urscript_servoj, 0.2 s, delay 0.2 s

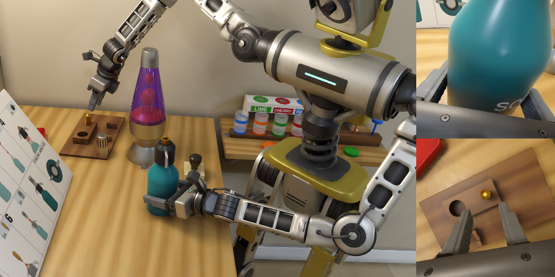R joints 13 115 -68 96 -88 24 61, 226 -674 118, 17 -33 -93, -89 -46 0, 36. L joints 30 -1 -83 74 -108 5 -43, 315 -272 52, 18 -96 -23, -98 -18 0, 81. Torso joints 468. Base. Camera 901 313 728, -68 -52 -52, -65 75 11
servoj([0.2195, 2.0084, -1.1926, 1.6707, -1.5438, 0.4153, 1.0632]) # right
rq_move(171) # right
servoj([0.5219, -0.0165, -1.4408, 1.2894, -1.8812, 0.0914, -0.7512]) # left
rq_move(66) # left
set_torso([0.468])
set_base([0.000, 0.000, 0.0000])

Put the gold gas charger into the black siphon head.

servoj([0.2060, 1.9464, -1.1884, 1.6066, -1.5530, 0.4104, 1.0541]) # right
servoj([0.5209, -0.0190, -1.4385, 1.2866, -1.8838, 0.0937, -0.7508]) # left
rq_move(93) # left
set_base([0.000, 0.000, -0.0001])
